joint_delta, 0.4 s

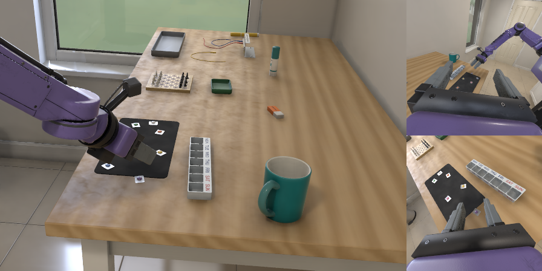R joints 121 30 32 99 31 -8 91, 601 -80 75, 44 62 -65, 77 -64 -8, 44. L joints 156 75 15 91 36 -82 103, 516 325 301, 27 -96 -7, -96 -27 -2, 94. Torso joints 671. Camera 641 -847 499, 9 89 -45, 100 -8 6

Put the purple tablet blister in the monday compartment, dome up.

R484422484482510570508500 L500500500501500500500500
